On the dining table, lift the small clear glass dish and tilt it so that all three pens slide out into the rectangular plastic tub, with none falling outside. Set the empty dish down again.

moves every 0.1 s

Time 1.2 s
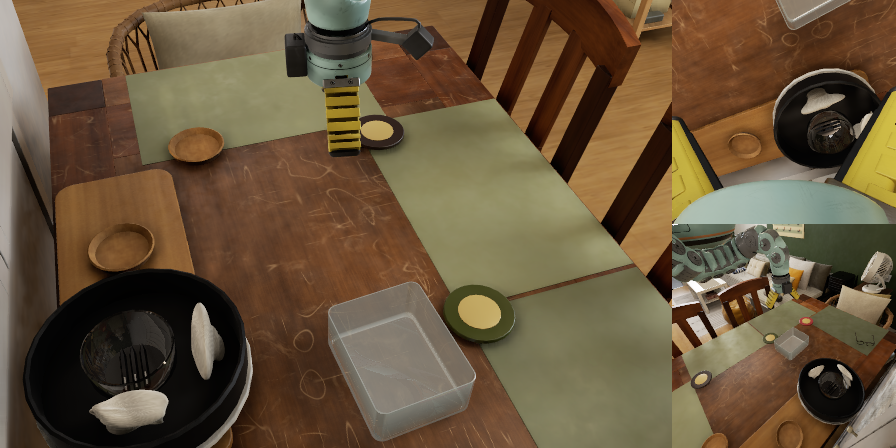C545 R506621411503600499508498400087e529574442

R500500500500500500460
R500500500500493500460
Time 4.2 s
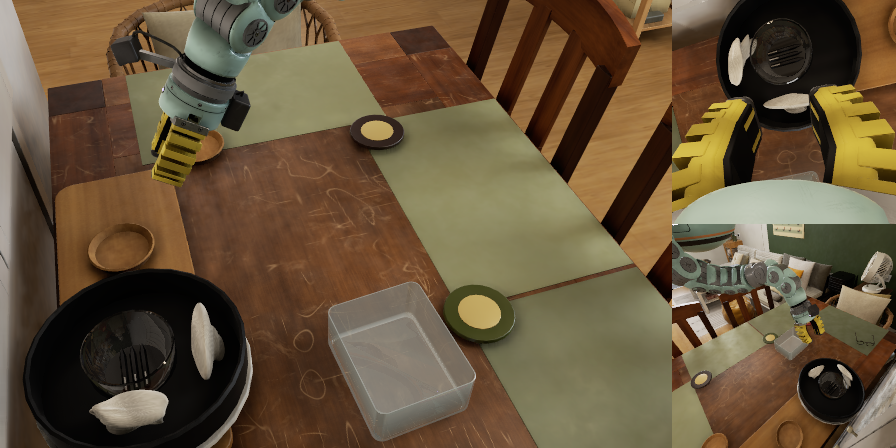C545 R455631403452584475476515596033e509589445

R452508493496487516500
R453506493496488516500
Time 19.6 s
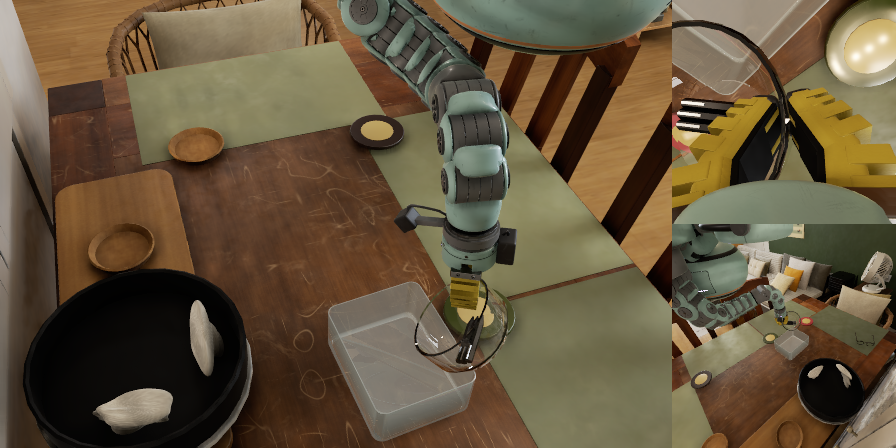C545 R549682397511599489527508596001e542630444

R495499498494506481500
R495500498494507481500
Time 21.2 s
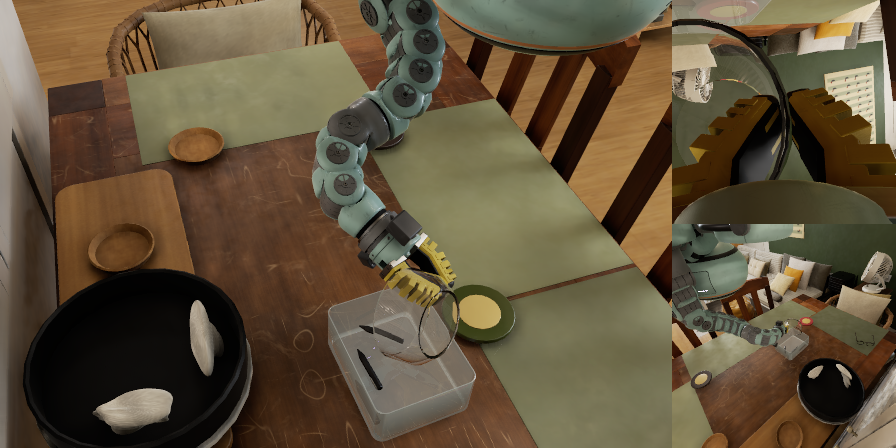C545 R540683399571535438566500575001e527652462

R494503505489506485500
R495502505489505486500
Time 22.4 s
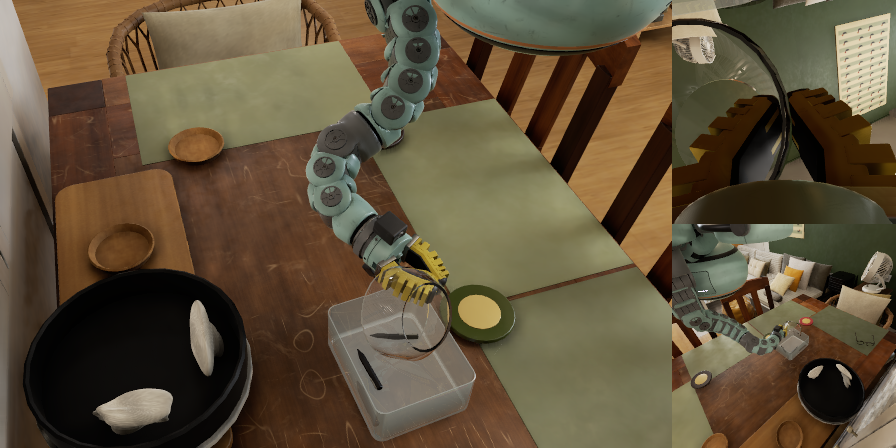C545 R539683401571519432570498572001e525657464

R505496495510494515500
R505497494510494516500
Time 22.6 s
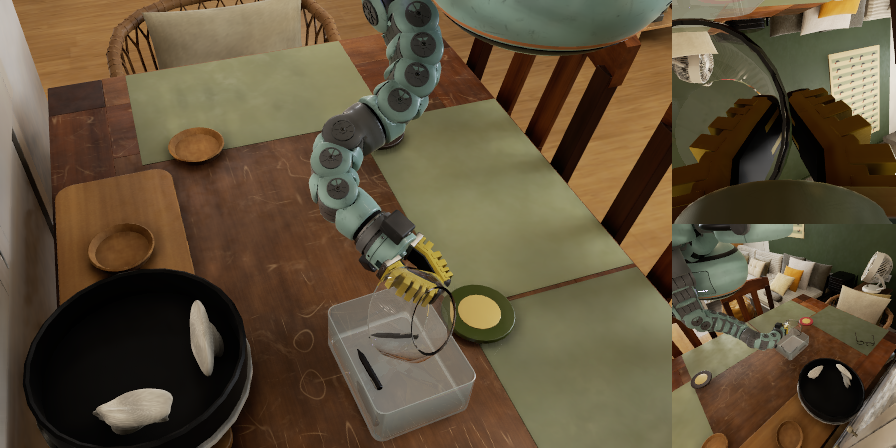C545 R540683400571532437566499575001e527653462

R506498495510494516500
R506498495510494517500
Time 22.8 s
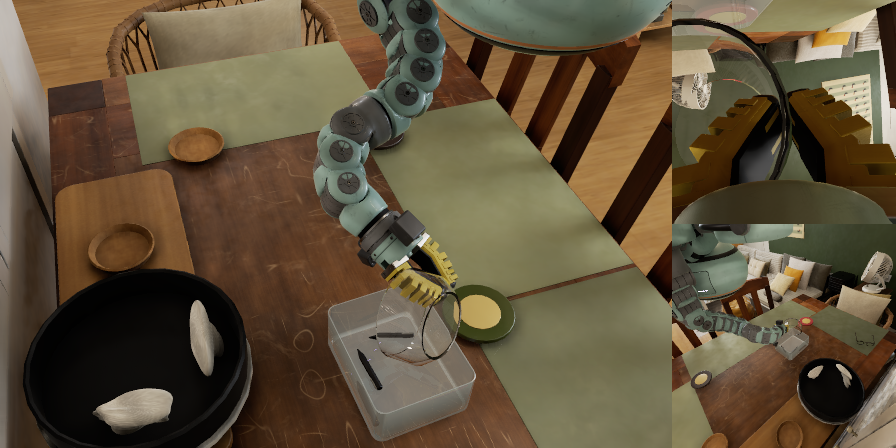C545 R541682399569544443563501578001e528650460

R505499496510494517500
R507499496509493516500
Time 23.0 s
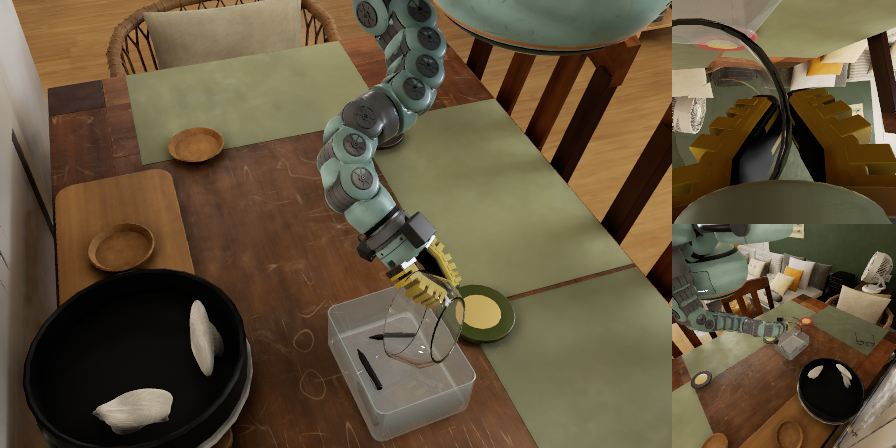C545 R542682398566556450559502581001e529648458

R506499496508493516500
R506499497508493517500
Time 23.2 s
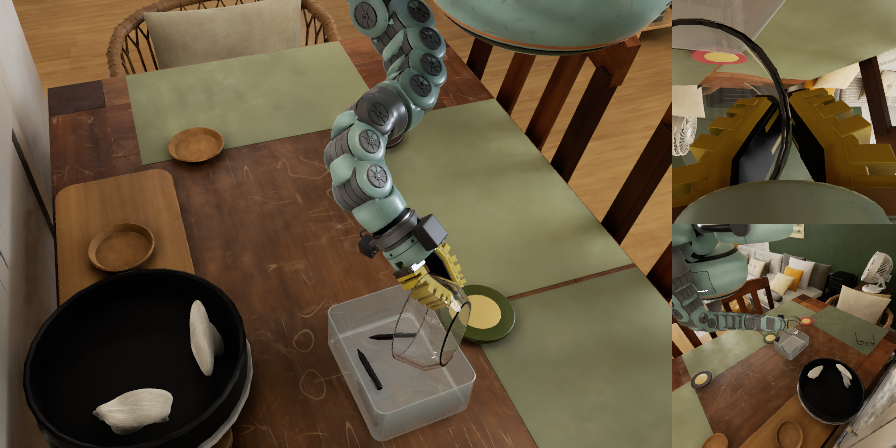C545 R543682397562566457554504584001e530645456

R506499498508493517500
R506499498508493517500
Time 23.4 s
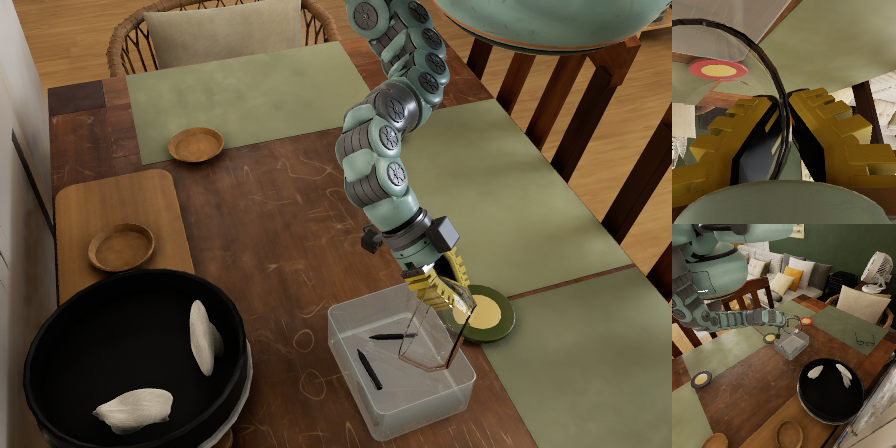C545 R545682397555575464550505587001e532643453

R506499498508493517500
R506498499508493518500
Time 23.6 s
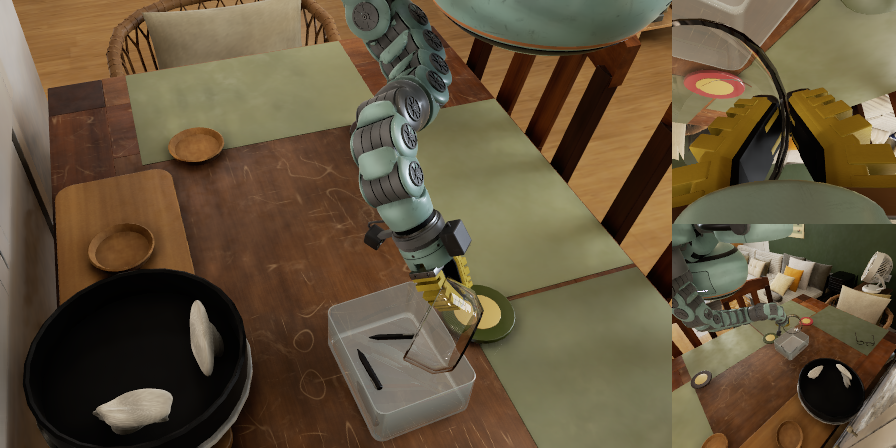C545 R546682397547584472544505589001e533641451

R506497500507493518500
R506498500506493518500
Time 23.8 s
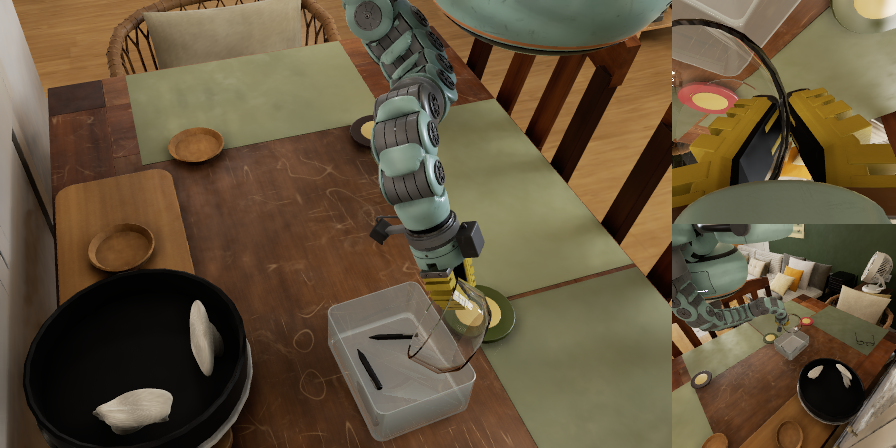C545 R547682397540589477541506591001e535639448

R505498500505493518500
R506499501505493518500
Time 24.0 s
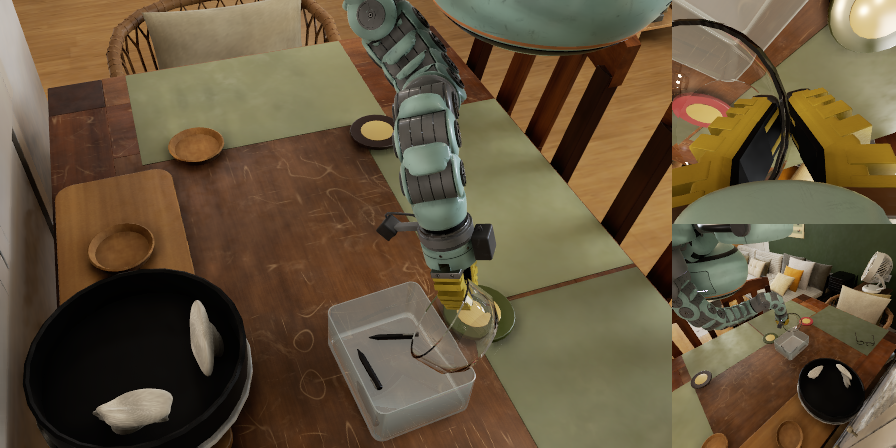C545 R548682397527595483534507594001e538637446

R505499501505494518500
R504500502505494519500
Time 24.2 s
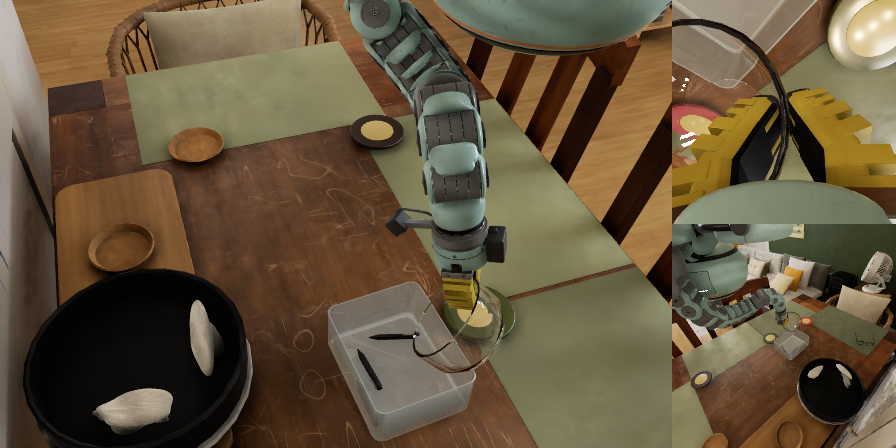C545 R549682397515598488529507595001e541635444

R504500502504493519500
R503500502503493519500
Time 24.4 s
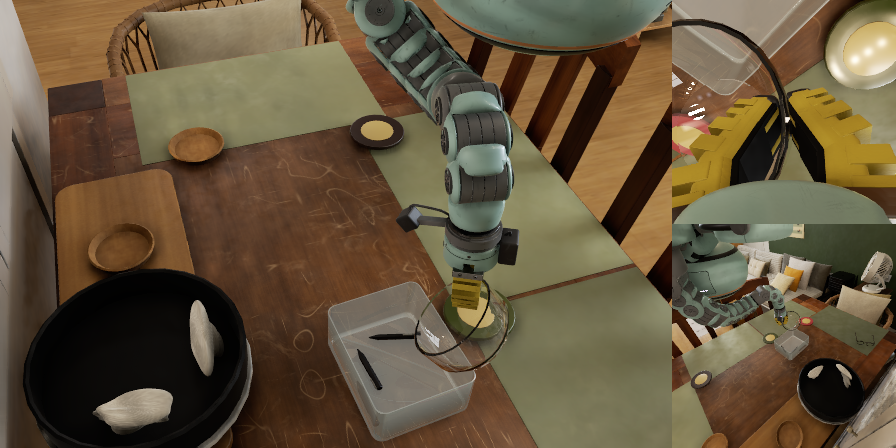C545 R549682398502600491523508597001e544634442

R500501502502494519500
R496501502501494519500e513491497
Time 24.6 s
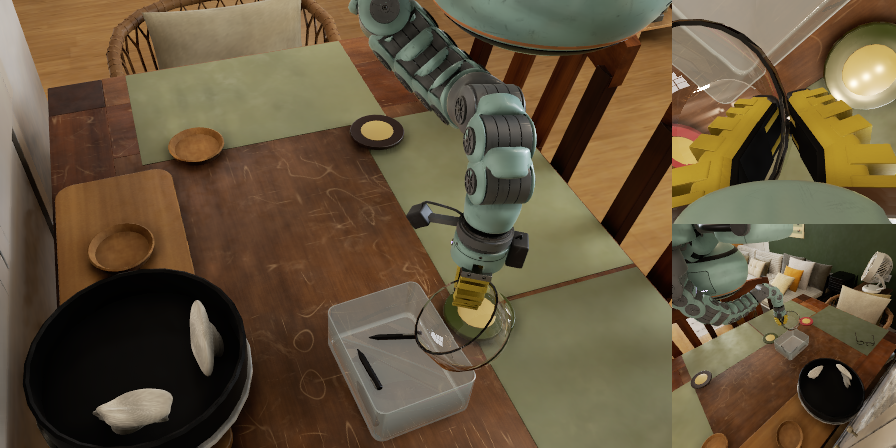C545 R549682398489599493518509598001e547633442

R491502502501493519500e511493499
R484500500501493519500e508498498
